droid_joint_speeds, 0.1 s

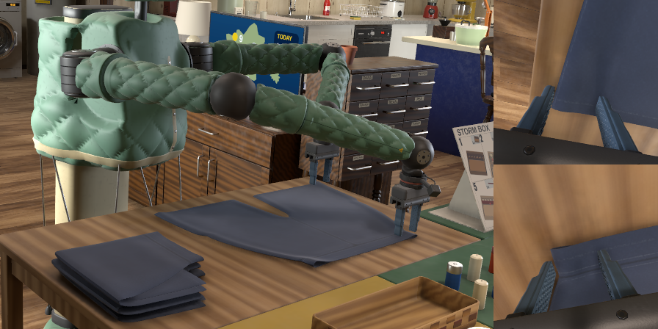R joints 95 6 -112 58 105 -74 62, 968 77 24, 0 0 -100, -24 -97 0, 52. L joints 97 65 -110 130 -98 77 -128, 577 297 26, 0 0 -100, -23 -97 0, 51. Torso joints 576. Base. Camera 1677 -1735 694, -54 80 -27, 81 58 7

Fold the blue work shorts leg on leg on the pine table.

[-0.01, -0.01, 0.00, -0.01, -0.01, 0.00, -0.01, 0.52, -0.02, 0.00, -0.01, 0.00, -0.02, -0.01, 0.00, 0.54, 0.000, 0.000, 0.000, 0.00]
